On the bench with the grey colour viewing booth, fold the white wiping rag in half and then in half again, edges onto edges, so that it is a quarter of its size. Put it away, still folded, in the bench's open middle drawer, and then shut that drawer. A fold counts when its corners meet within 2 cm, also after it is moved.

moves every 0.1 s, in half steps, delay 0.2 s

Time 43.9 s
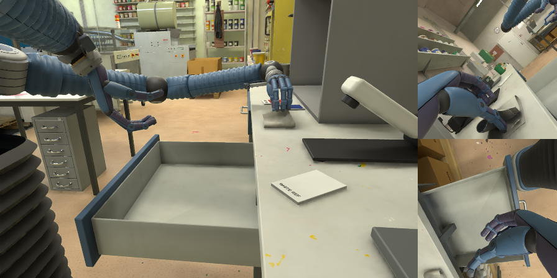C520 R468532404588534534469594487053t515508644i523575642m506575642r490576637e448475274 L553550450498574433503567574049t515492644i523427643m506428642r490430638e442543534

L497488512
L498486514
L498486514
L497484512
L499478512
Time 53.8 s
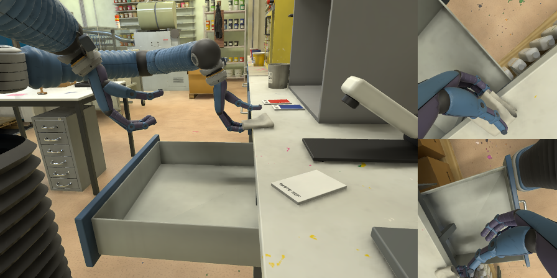C520 R468532404588534534469594487053t515508644i523575642m506575642r490576637e448475275 L533554454587549494549413497050t515492644i523426642m506428642r490425637e429517551

L496500500t500495500i500505500m500505500r500505500
L496500500t500495500i500504500m500505500r499505500
L493500499t500496500i500505500m500505500r499505500
Lt500495500i500505500m500505500r500505500
L495500498t500495500i500505500m500505500r500505500
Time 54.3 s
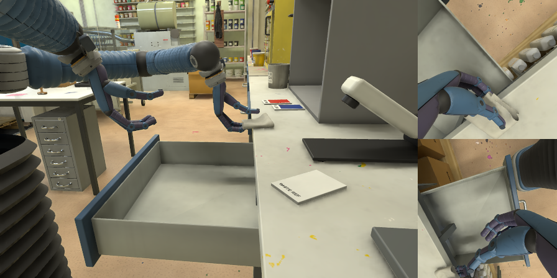C520 R468532404588534534469594487053t515508644i523575642m506575642r490576637e448475275 L532555454587549494549413497034t515484644i523434642m506435642r489433637e429517551

L495500498t500495500i500505500m500505500r500505500
L495500498t500495500i500505500m500505500r500505500
L496500500t500495500i500505500m500505500r500505500
L496500500t500495500i500505500m500505500r500505500
L495500498t500495500i500505500m500505500r500505500
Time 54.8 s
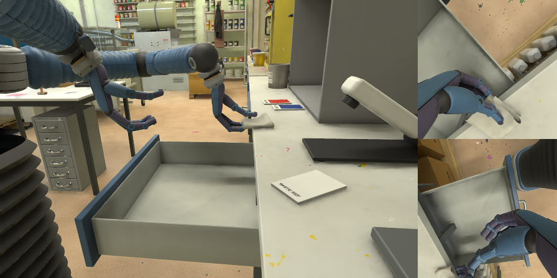C520 R468532404588534534469594487053t515508644i523575642m506575642r490576637e448475275 L531556454587549494549413497019t515477644i523442642m506443642r489441637e428518551

L495500498t500495500i500505500m500505500r500505500
L495500498t500496500i500505500m500505500r500505500
Lt500496499i500505500m500505500r500505500
L495498498t500496499i500505500m500505500r500505500
L495500498i500506500m500506500r500505500
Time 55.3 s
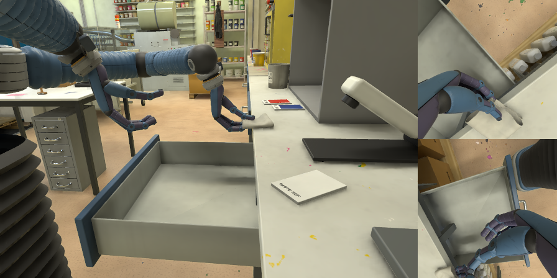C520 R468532404588534534469594487053t515508644i523575642m506575642r490576637e448475275 L531557454587549494549413497005t515470644i523449642m506451642r489449637e428518552

L495500498t500495499i500506499m500506499r500505500
L496500500t500499500i499508499r500505500
Lt500493500i498505498r500504500
L497498497t500486499i497508496m499506497
L497494497t501479498i497510494m499506496
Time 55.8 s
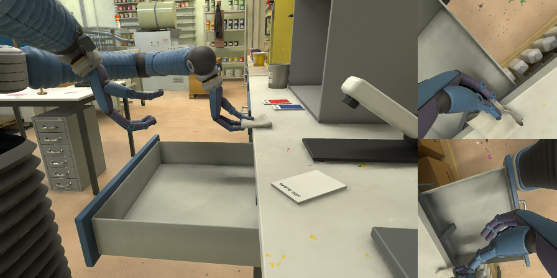C520 R468532404588534534469594487053t515508644i523575642m506575642r490576637e448475275 L530558455587549494549413497001t515471644i524454644m506455644r489457638e427519552

L495484498
L493472499i497510495
L488466499
L487464499
L483462501501500502500
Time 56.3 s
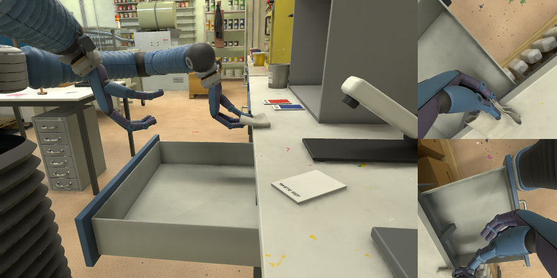C520 R468532404588534534469594487053t515508644i523575642m506575642r490576637e448475275 L529555454587549494549413497000t514469644i524454643m506454643r489458638e427518552

L480460500501500506500
L478464501501500506500
L480470500501500506500e500484500
L488480499
hold
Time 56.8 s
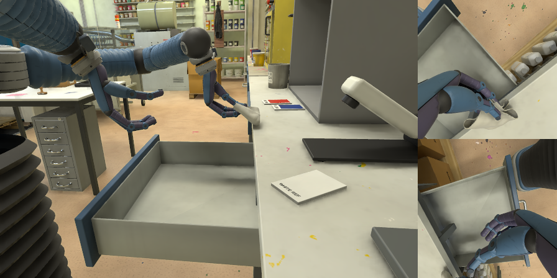C520 R468532404588534534469594487053t515508644i523575642m506575642r490576637e448475275 L524547455585552494552415497000t514469644i524454643m506454643r489458638e426515553

hold
hold
L497496499
hold
R497498497t500501500i500499500m500499500r500499500 L496496500
R489502494500504504500t500505500i500495500m500495500r500495500 L479496498
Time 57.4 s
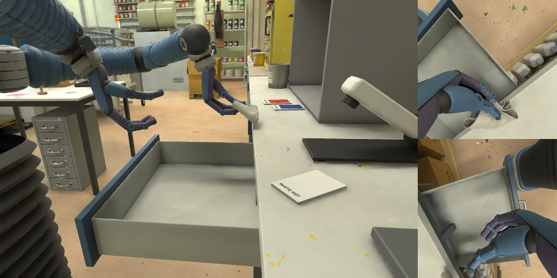C520 R468532404588534534469594487053t515508644i523575642m506575642r490576637e448475275 L523545455584553494553415497000t514469644i524454643m506454643r489458638e426513553

R478508490499506507500 L460498498501500502500
R464514488499510512500t500505500i500495500m500496500r500496500 L442500498500500504500
R456520485496514515500t500504501i500498500m500499500 L433504497501500506500
R451524485497516517500t500501500 L435520496501500506500
R451526483497516519500t500499500m500499500e508510514 L446542496501500506500
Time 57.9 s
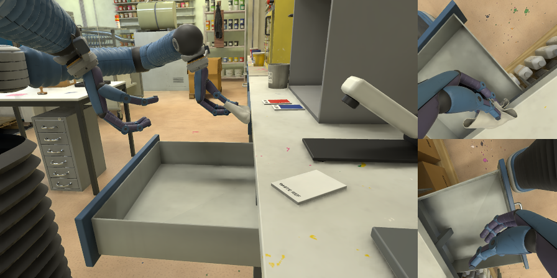C520 R464534402587539530463592488042t515513644i523570642m506570642r490571637e449476275 L516546455584555494555416497000t514469644i524454643m506454643r489458638e423513556

R451526483497516519500e508510514 L464564494501500506500
R452524482496516520500t500499500e508510514 L481578493501500506500
R452524482496516520500 L493586494501500506500
R451524483497516519500 L496586495500500504500e501524497
R451526483497516519500 L493586494500500504500
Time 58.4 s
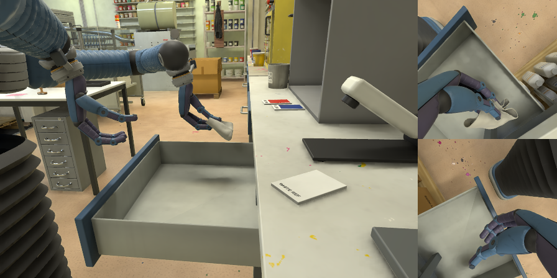C520 R451543397583554516447584492040t515514644i523569642m506569642r490570637e451478279 L504560454580559494559420496000t514469644i524454643m506454643r489458638e419517558

R451526483497514519500 L493580494501500506500
R455530483497514519500 L487566495501500506500
R461534482497514517500 L479550496501502506500
R469540485497514512500 L471534500501502508500
R477542488500512509500 L468526501500500509500
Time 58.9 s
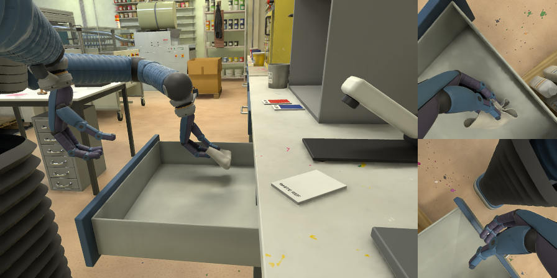C520 R438551392574568503432574499040t515514644i523569642m506569642r490570637e453483281 L502583453577563495563423496000t514468644i524454643m506454643r489458638e419524557

R486544489501508506500 L466522502500500511500
R493546490500506504500e505536498 L464522503501500513500
R496548491500506504500e504534500 L466520502501500513500
R498546495e504536500 L469516503501500513500
R499546494501504502500e504536498 L470514502500500515500
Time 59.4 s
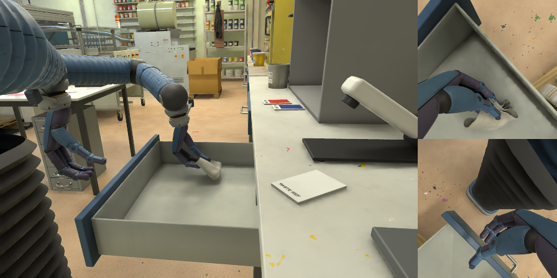C520 R433564389568573495427568505040t515514644i523569642m506569642r490570637e455491281 L494592454571570495570429495000t514468644i524454643m506454643r489458638e417526558

R499544494501506502500 L470514502501500517500
R499538494 L472514502501500517500e504500498
R500524496501502502500 L477510502500500515500
R498512496500502500500 L485504500502500510500
hold
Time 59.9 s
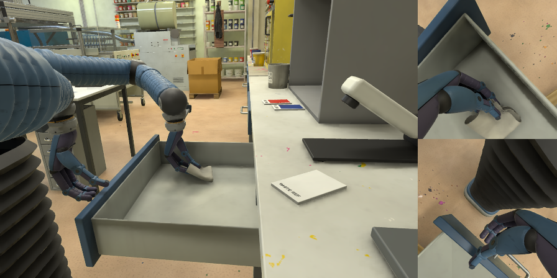C520 R433577388566575492425566508040t515514644i523569642m506569642r490570637e456500281 L486598455561579495579439494000t514468644i524454643m506454644r489458638e417527559

hold
hold
hold
L499494498t501489500i498503497m500501498r500494501
L499492498t501505501i499490499m500489499r500483501
Lt501517501i500481499m500478500r500477500
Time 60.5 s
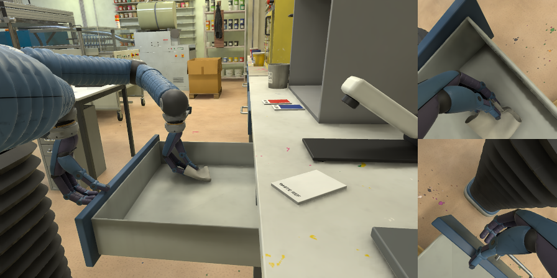C520 R433579387566575492425566509040t515514644i523569642m506569642r490570637e456501281 L484599456557582496582443494000t514468644i524453643m506453644r489457638e418527558

L497494499t501521500i499480500m500481499
L497494499i500486500m500487499r500489499
L497492499t500505499i500495500m500495499r500494499
Lm500497500r500496500
L499494498
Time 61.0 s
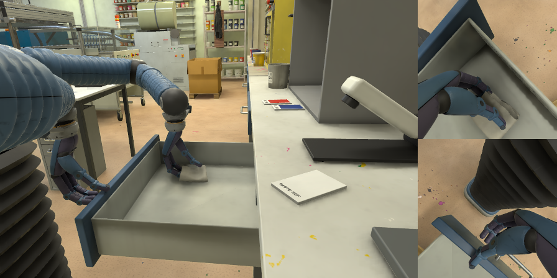C520 R433579387566575492425566509040t515514644i523569642m506569642r490570637e456501281 L484598456557582496582443494040t515487644i523431642m506432642r489433638e417526558

L497494499m500500501
L491492500m500501500
L482490499
L479490498
L480488500
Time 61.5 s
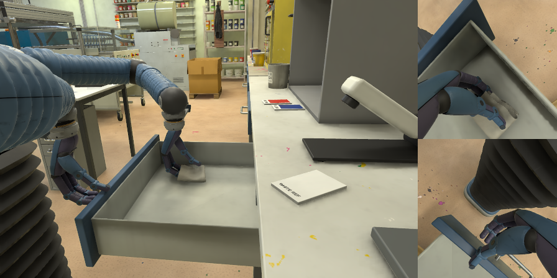C520 R433579387566575492425566509040t515514644i523569642m506569642r490570637e456501281 L483597456557582496582443494040t515485644i523431642m506431642r489430638e417526559

L485480500
L487470499
L490460498
L495450498
L499438498
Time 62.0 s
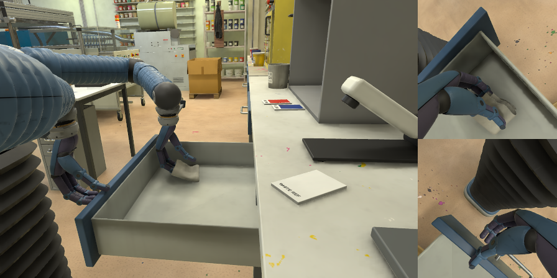C520 R433579387566575492425566509040t515514644i523569642m506569642r490570637e456501281 L478592456557582496582443494039t515485644i523431642m506431642r489430638e415525560

L502426499
L502420499e502472504
L502422499
L501438497
L501458497
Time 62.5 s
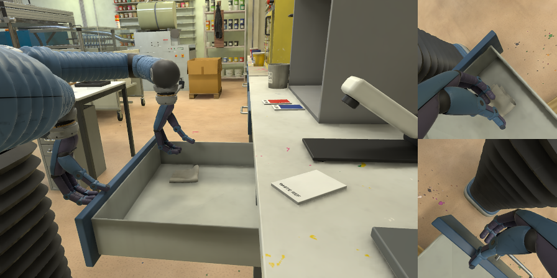C520 R433579387566575492425566509040t515514644i523569642m506569642r490570637e456501281 L479575456557582496582443494039t515485644i523431642m506431642r489430638e415519561

L501478497
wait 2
L497496499
hold
Lt499505500i499494501m500505498r500501499
Lt499518500i497480502m499520485r500514493
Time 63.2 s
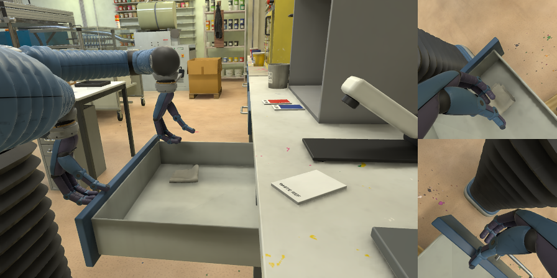C520 R433579387566575492425566509040t515514644i523569642m506569642r490570637e456501281 L479568456557582496582443494039t515485644i523431642m506431642r489430638e416517560

Lt500530498i496467501m499529464r501535468
Lt501529497i494466499m501528447r502536447
Lt501524495i494478498m501515462r502521445
Lt500515495m501505481
Lm501501492r500499488
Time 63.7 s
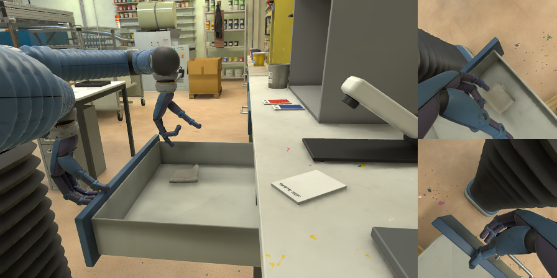C520 R433579387566575492425566509040t515514644i523569642m506569642r490570637e456501281 L479568456557582496582443494071t515515643i518394643m505465595r491468594e416517560

Lm500499494r500500496
Lm500499495r500500498
Lt500501500
hold
hold
hold
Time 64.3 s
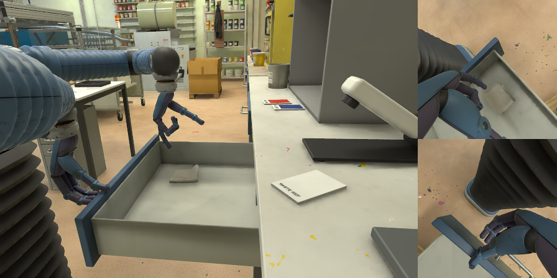C520 R433579387566575492425566509040t515514644i523569642m506569642r490570637e456501281 L479568456557582496582443494084t515527639i515390643m506466580r491469571e416517560

L497500499497492503500t500497501i500503499
L495504498495484509500t500494503i500507500
L493508499495480513500t500491503i500509500
L493510499493478514500t500490501i500510500
L493510499493478514500t500491503i500510500
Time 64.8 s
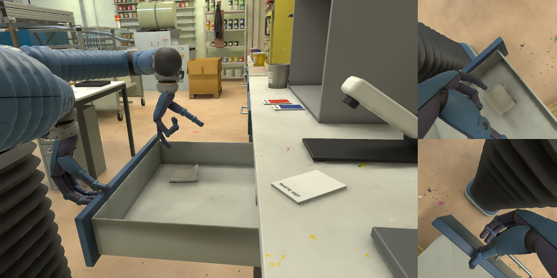C520 R433579387566575492425566509040t515514644i523569642m506569642r490570637e456501281 L479569456554584498584446502077t515522640i515395642m506466580r491469571e416517560

L491510500493478514500t500491501i500511500
L493508499493478514500t500489500i500511500
L493508499495478513500t500488500i500511500
L493510499495478513500t500496499i500511500
L493510499493478514500t500496500i500511500
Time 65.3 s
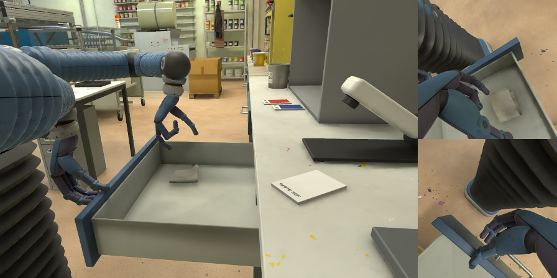C520 R433579387566575492425566509040t515514644i523569642m506569642r490570637e456501281 L476573457541591503588459523053t515506643i515412642m506466580r491469571e416519560

L494508501493478514500t500496498i500511500
L494508501493478514500t500492499i500511500e496498502
L494510501493478514500t500494501i500511500e495500502
L494508501493478514500t500493501i500505500
L494510501493478514500t500491501i500504500
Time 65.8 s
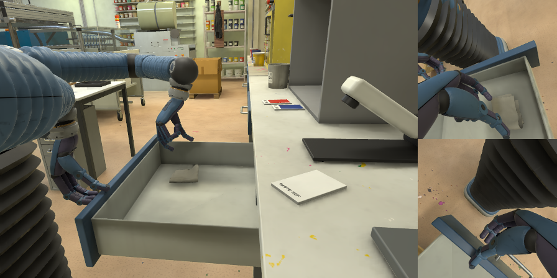C520 R433579387566575492425566509040t515514644i523569642m506569642r490570637e456501281 L474576457528596505586473543037t515500643i515429642m506465580r491469571e415520561

L494510501495478513500t500489501
L494512501495478513500t499488501
L494514501493476514500t499498500i500504499r500500499
L494516501493476514500t499498501i500505499m501501497r500499497
L492518501493478514500t499498500i500499500m500501501r501500500
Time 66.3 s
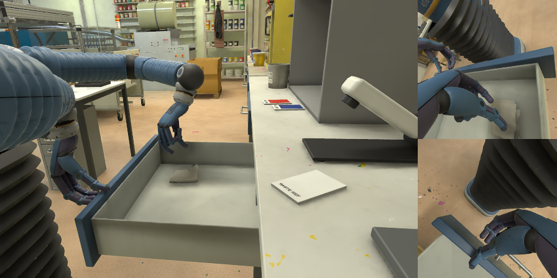C520 R433579387566575492425566509040t515514644i523569642m506569642r490570637e456501281 L472580458514599505578486562023t516487644i515435642m506464580r491469571e412521562

L494522501494480511500t499496500i500498500r500500501
L494524501494482511500m500501501
L496528500497486508500t499496500
L496528500498492505500t499499500i500501500
L497530499t499496500i500504499m500501498r500500498
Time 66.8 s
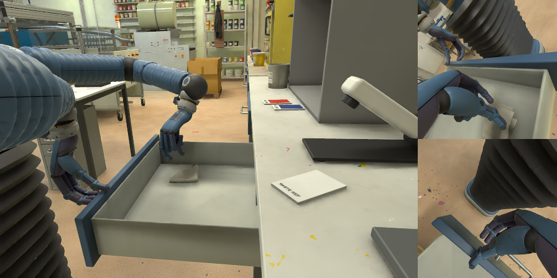C520 R433579387566575492425566509040t515514644i523569642m506569642r490570637e456501281 L470588458501600501564499576021t516486644i515435642m506464580r491469570e408524564

L497528499500498500500t499499500i500500501m500501500r501500500
L497524499t499500500r500500501
L497520499t499496500i500502499m501502499r500500499e504502498
L499510498t499499500i500499500m500502501r499500500
Lt499500500i500499500
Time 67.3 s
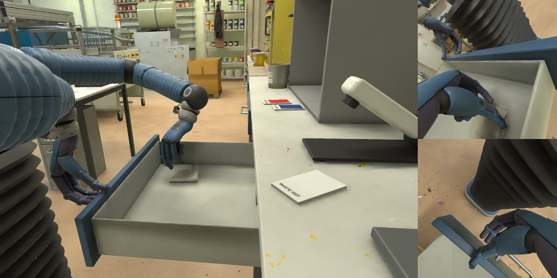C520 R433579387566575492425566509040t515514644i523569642m506569642r490570637e456501281 L470596458499600500563500578021t516486644i515436643m506464580r492469571e408526564

Lt499497501i500502500m500501499r500500499
R497498499 Lt499496500m501501496r500499497
L497498499t499496500m501500496r500500496
L494506496501500497500m500500496r500499496
L493516494505500496500i500496501m500501501r500501503
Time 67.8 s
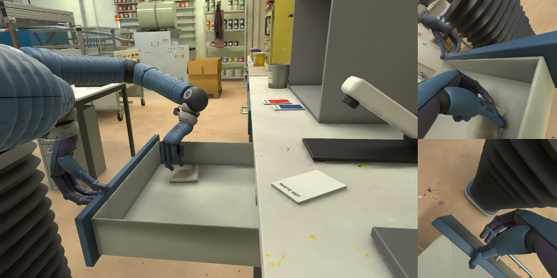C520 R433579387566575492425566509040t515514644i523569642m506569642r490570637e456501281 L470597458500600500563500578018t516484645i515439642m506464578r491468568e409525563

L496516495m500502503
L497514497
L497512499502500499500i500499500m500501501
L497510499m500501501
hold
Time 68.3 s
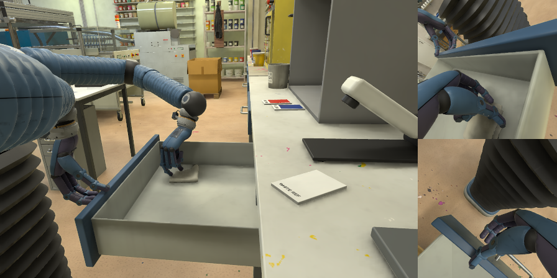C520 R433579387566575492425566509040t515514644i523569642m506569642r490570637e456501281 L469601457501600502563497578019t516484645i515435643m506464579r491469570e409527563

Lt498498500
Lt499496500i500503499
Lt499492501i500507498m501501498r500499498
Lt499487501i501511497m501500496r500500496
L499504498500498500500t499483501i501513496r500500496
L499504498498494501500t500482501i501510497m500500496r500499496
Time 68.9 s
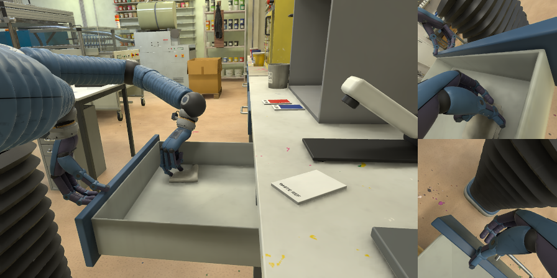C520 R433579387566575492425566509040t515514644i523569642m506569642r490570637e456501281 L469601457502600503563496578017t516483644i515438641m506464579r491469570e409527563

L497504499498492501500t500483500i501507498m500500496r500499496
L497506499498492501500t499486499i500505499m500500496
L497506499498492501500t500487499i500505500m500500496r500499497
L497504499498492501500t498506499i498489505m500502503r500501507
L497504497t499508499
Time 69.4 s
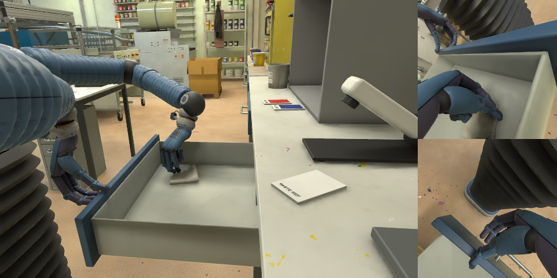C520 R433579387566575492425566509040t515514644i523569642m506569642r490570637e456501281 L470601458502600503559496581000t516470645i517453637m506462575r491468563e408527564

Lt499509499
Lt498507499i499495501
Li499495501r500500501
L499496498i499494502
hold
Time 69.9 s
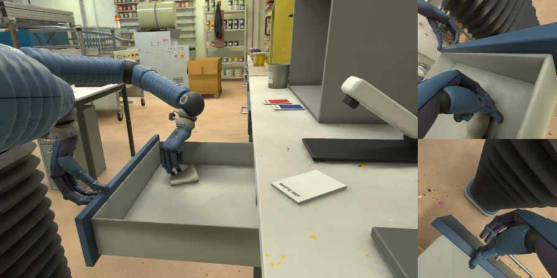C520 R433579387566575492425566509040t515514644i523569642m506569642r490570637e456501281 L469601457502600503556497583007t516476644i515445641m506463577r491469570e407527564

Li500496502
L497498499t499500499
Lt499499500
hold
L497494499
L497482499t499499500
L497470499
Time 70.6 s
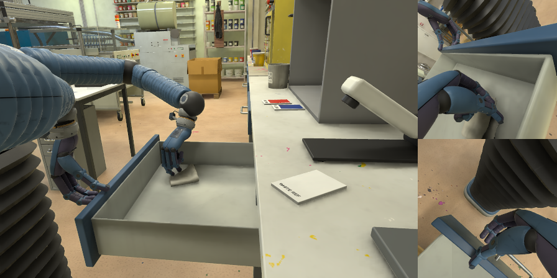C520 R433579387566575492425566509040t515514644i523569642m506569642r490570637e456501281 L470601457502600502556497583010t516477644i515441643m506463577r491469570e407527564

L499458498i500501499
L499456498i500503499
L497458499
L497470499
hold
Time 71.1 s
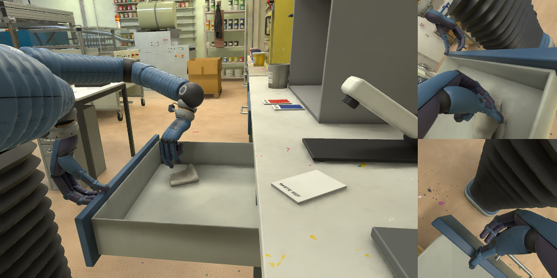C520 R433579387566575492425566509040t515514644i523569642m506569642r490570637e456501281 L469592457502600502556497583009t516476644i515441643m506463577r491469570e406524565

hold
hold
hold
L497502493500488500500t499502500i500498500
L497510488500478500500t499505500i500494500
L498516486500472500500t499508500i500491500
